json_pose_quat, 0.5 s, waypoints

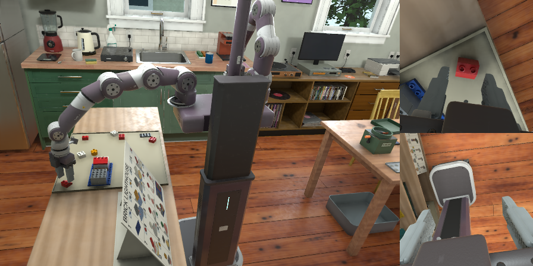R 303 -172 303, 0 0 -100, 0 -100 0, 94. L -52 712 51, 0 1 -100, 67 75 0, 47. Base. Camera -1125 496 866, 82 -28 -50, -28 -96 8
{"right": {"position": [0.303, -0.172, 0.303], "rotation": [0.000, 1.000, 0.000, 0.000], "gripper": 0.094}, "left": {"position": [-0.052, 0.712, 0.051], "rotation": [0.001, -0.356, -0.934, -0.002], "gripper": 0.047}, "base": [0.000, 0.000, 0.000]}

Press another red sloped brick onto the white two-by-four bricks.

{"right": {"position": [0.303, -0.171, 0.303], "rotation": [0.001, 1.000, 0.000, -0.001]}, "left": {"position": [-0.051, 0.713, 0.026], "rotation": [0.001, -0.360, -0.933, -0.002]}}
